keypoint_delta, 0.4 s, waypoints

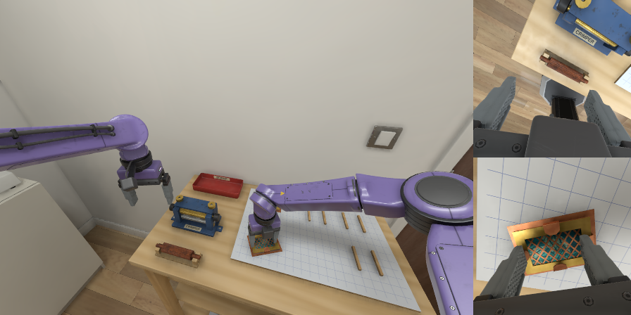R 94 580 365, 4 100 2, 99 -5 16, 71. L -249 375 364, 0 100 0, 100 0 6, 94. Base. Camera 1472, 0 54 84, 100 0 0

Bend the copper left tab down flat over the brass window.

R495461494502503498511497500 L499502504500500499500500499 B500500500
